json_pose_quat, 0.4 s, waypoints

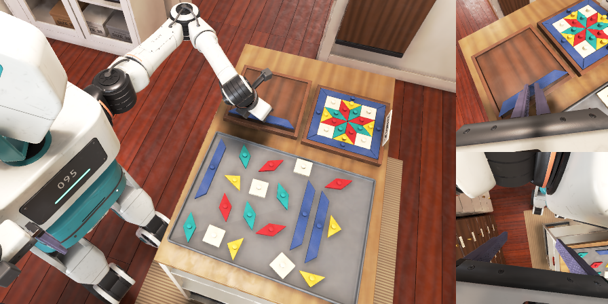R 213 -181 226, 0 0 -100, 0 100 0, 128. L 324 546 54, 8 50 -86, 99 -15 0, 14. Base. Camera 599 -67 936, -28 42 -86, 83 56 1
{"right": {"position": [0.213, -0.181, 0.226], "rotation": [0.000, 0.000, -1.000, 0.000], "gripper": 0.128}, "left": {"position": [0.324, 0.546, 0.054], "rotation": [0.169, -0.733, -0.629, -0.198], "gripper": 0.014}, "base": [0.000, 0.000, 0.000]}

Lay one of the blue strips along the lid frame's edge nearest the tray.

{"left": {"position": [0.328, 0.541, 0.050], "gripper": 0.008}}
